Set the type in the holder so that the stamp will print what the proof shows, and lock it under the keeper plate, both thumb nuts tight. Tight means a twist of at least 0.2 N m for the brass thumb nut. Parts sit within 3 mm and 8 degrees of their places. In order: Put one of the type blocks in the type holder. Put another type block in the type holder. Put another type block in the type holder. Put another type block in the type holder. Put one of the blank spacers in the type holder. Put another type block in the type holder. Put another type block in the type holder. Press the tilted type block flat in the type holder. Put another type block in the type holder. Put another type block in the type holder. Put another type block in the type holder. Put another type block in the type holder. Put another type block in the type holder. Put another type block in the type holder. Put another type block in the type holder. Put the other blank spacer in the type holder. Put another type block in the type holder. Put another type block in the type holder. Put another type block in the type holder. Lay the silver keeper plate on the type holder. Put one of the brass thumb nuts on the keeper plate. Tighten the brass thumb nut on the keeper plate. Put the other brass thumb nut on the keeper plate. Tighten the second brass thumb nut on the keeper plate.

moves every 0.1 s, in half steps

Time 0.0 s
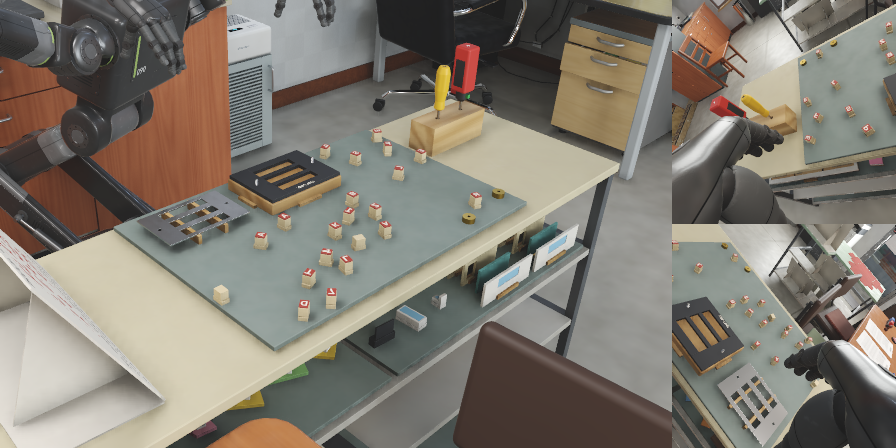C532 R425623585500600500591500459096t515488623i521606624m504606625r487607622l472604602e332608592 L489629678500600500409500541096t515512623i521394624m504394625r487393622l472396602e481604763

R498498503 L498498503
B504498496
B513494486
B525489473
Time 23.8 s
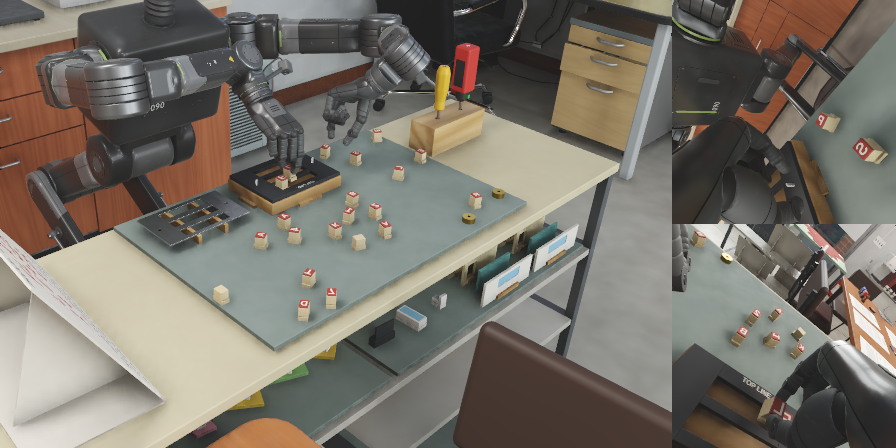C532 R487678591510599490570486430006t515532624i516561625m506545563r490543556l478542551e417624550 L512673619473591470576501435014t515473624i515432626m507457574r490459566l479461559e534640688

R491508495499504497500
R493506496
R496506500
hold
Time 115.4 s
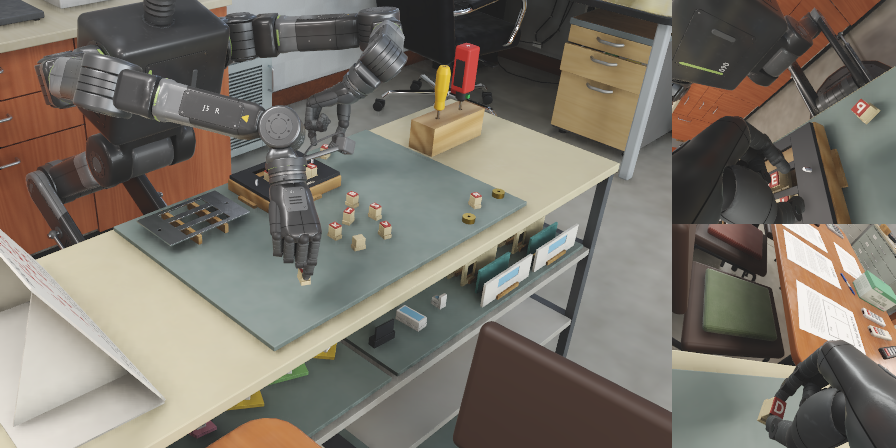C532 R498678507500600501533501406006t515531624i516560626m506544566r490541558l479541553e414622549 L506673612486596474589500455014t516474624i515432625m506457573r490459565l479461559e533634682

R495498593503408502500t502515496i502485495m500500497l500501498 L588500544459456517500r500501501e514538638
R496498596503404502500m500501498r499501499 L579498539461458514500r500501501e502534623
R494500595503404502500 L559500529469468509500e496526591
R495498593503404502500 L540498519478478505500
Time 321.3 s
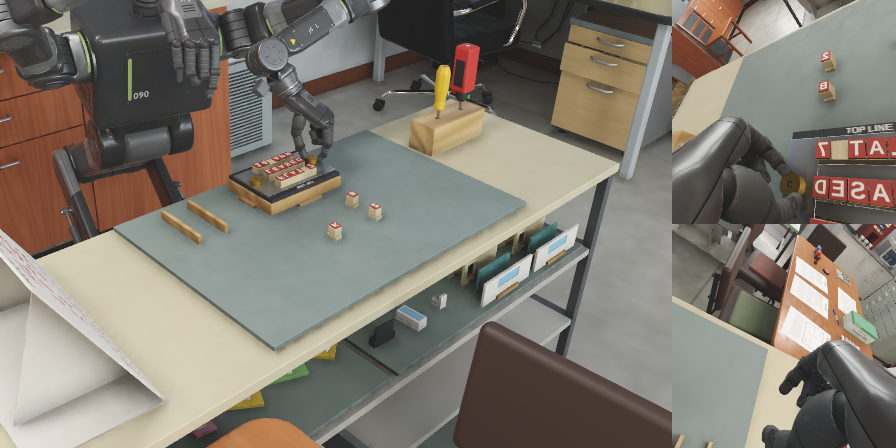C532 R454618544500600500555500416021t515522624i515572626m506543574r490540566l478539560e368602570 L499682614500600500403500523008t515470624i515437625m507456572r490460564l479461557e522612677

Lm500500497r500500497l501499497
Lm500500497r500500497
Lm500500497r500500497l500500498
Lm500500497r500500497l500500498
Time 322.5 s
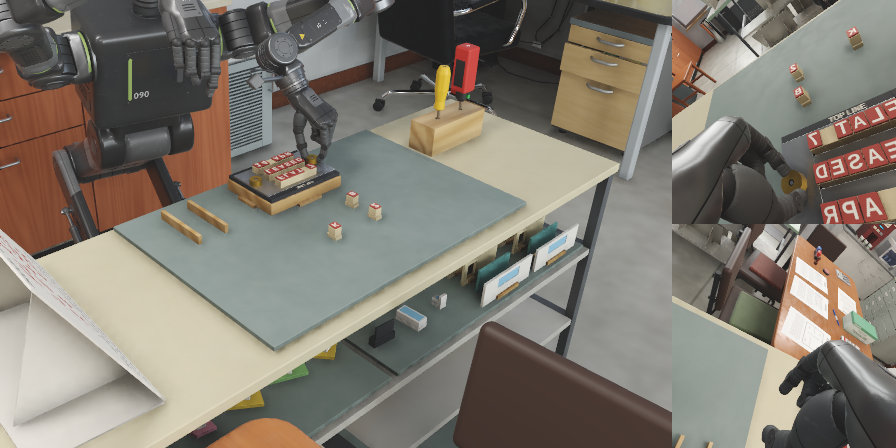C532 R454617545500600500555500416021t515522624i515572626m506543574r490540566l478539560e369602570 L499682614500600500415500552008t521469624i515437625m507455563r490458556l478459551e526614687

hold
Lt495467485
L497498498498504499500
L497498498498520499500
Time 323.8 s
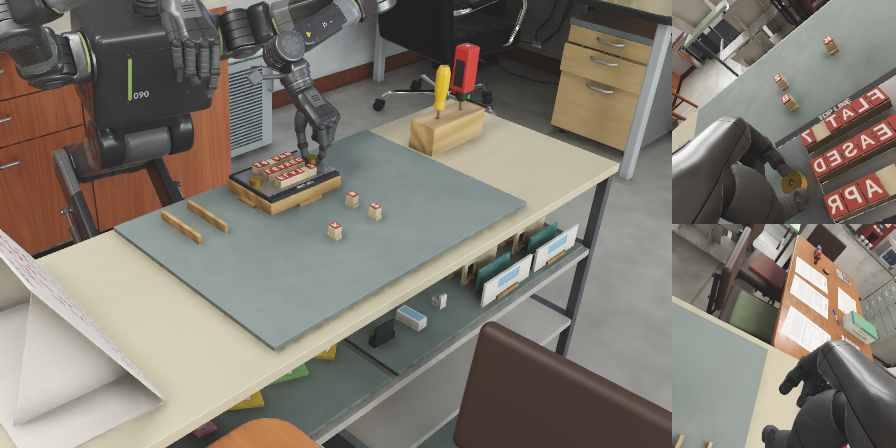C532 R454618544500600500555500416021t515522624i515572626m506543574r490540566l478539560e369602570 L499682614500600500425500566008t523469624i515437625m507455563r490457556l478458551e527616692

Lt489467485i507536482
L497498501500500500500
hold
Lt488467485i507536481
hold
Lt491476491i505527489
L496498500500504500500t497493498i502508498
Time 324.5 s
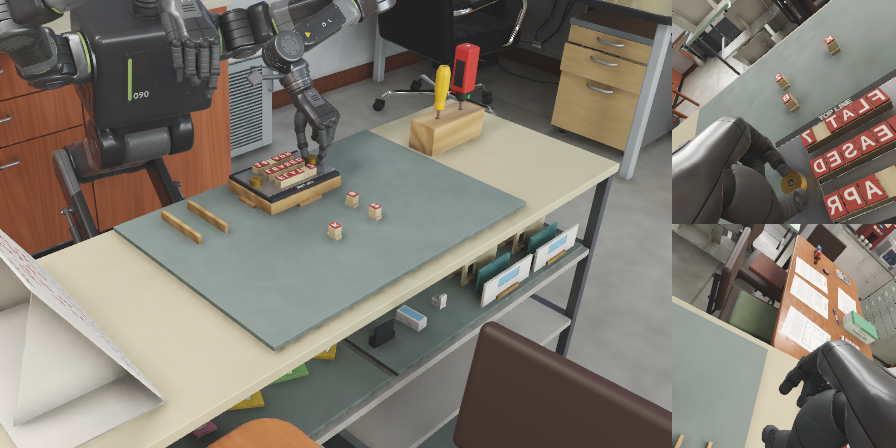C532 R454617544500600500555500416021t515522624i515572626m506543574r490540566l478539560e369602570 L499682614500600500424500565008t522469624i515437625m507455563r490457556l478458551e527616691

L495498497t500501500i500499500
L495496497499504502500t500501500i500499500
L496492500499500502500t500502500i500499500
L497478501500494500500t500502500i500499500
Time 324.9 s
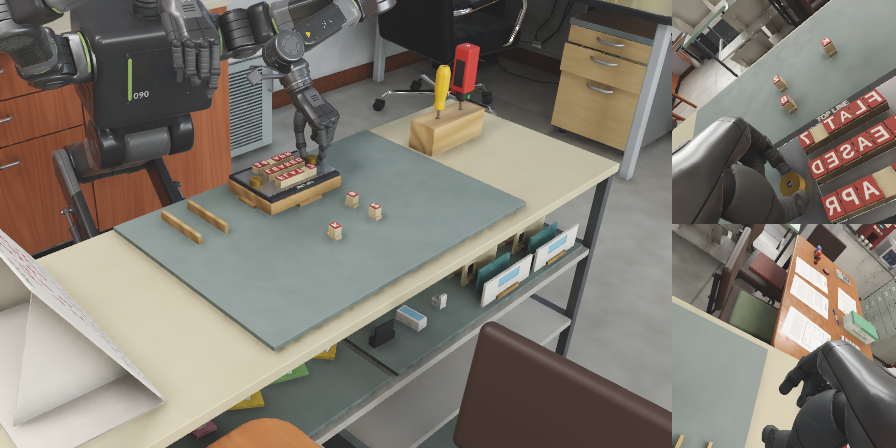C532 R454618544500600500555500416021t515522624i515572626m506543574r490540566l478539560e369602570 L499682613500600500425500566012t522471624i515434626m507455563r490457556l478458551e527616692

L499462502500490500500t498506500i500495499m500500502r500501502l500501501
L499442502500492500500t496507500i500493499m500502504r500502504l501502503
L498424503500496500500t495505501i500495500m500503505r500504505l501502506
L500396507t495503500m499501507r500502506l500501504e483460527
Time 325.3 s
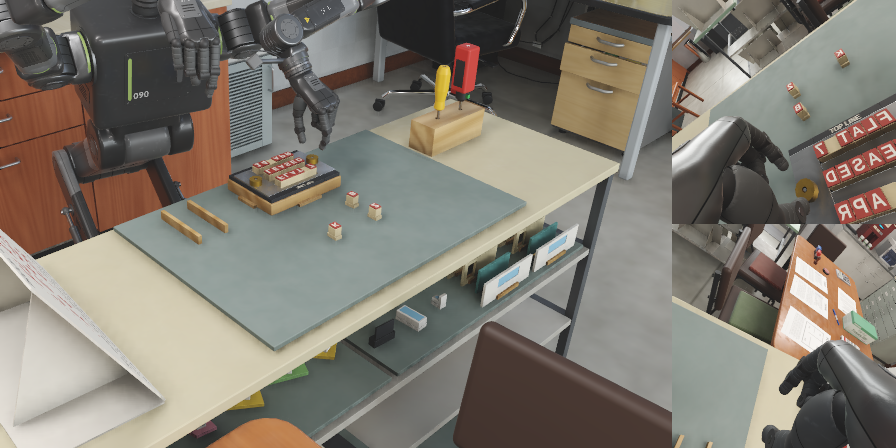C532 R454617544500600500555500416021t515522624i515572626m506543574r490540566l478539560e368602570 L498672614500600500421500562020t519478624i515428625m507457567r490459560l478460554e526612693

L505376515t497501500m499500506r500500504
L509376524t498500500m500499505r500499503l500500502e492480537
L512400533r500500502e501500533
L515436537r500500502
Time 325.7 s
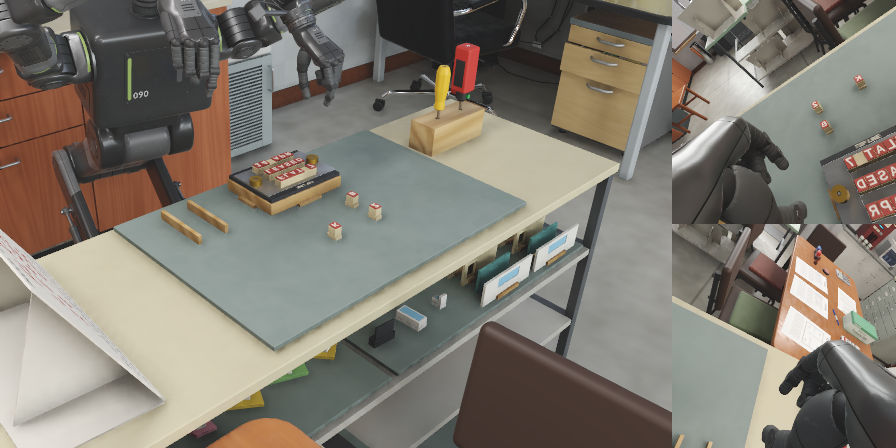C532 R454617544500600500555500416021t515522624i515572626m506543574r490540566l478539560e368602570 L500649618500600499421500562022t516479624i515427626m506457573r490459564l478460557e523607701

L512468533r500500502l501500501
L506486520l501500501
L500494507
Ll500501501
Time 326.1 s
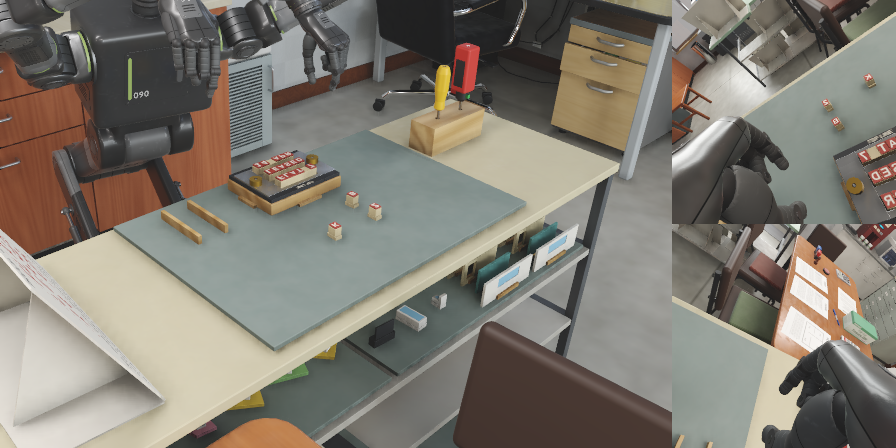C532 R454618544500600500555500416021t515522624i515572626m506543574r490540566l478539560e368602570 L502645622500600500421500562021t515479625i515427626m507457574r490459566l479460559e524608705

hold
hold
hold
hold
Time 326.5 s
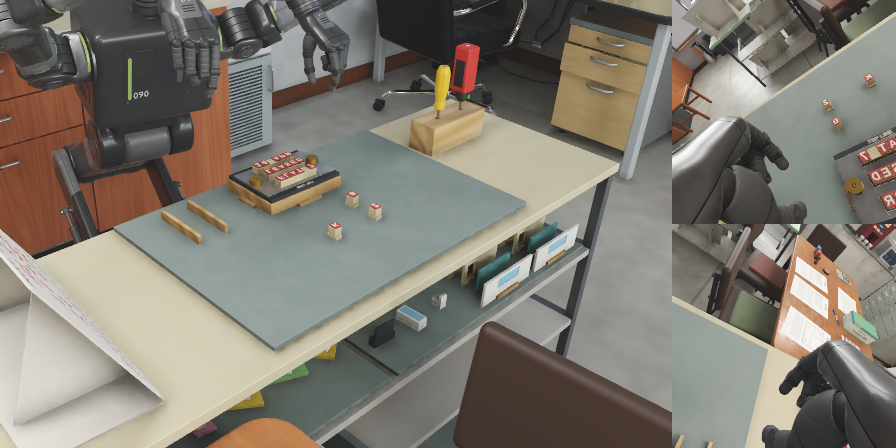C532 R454617544500600500555500416021t515522624i515572626m506543574r490540566l478539560e368602570 L502645622500600500421500562021t515479625i515427626m507457574r490460566l478461559e524608705

hold
hold
hold
hold
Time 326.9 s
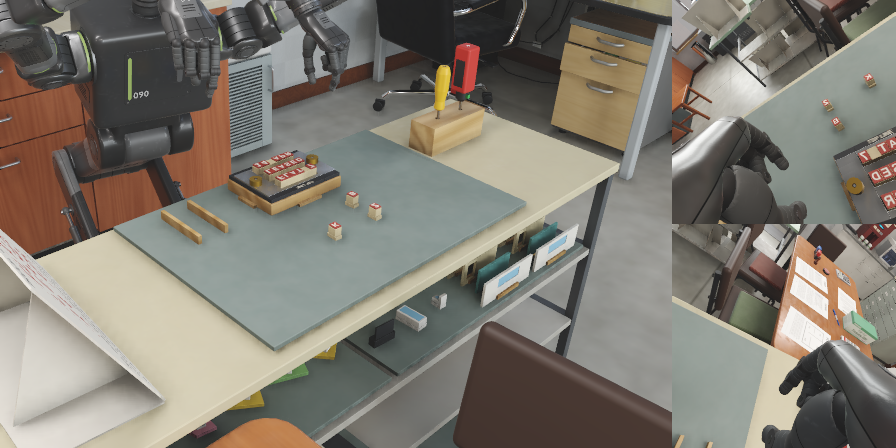C532 R454617544500600500555500416021t515522624i515572626m506543574r490540566l478539560e368602570 L502645622500600500421500562021t515479625i515427626m507457574r490460566l478461559e524608705

done
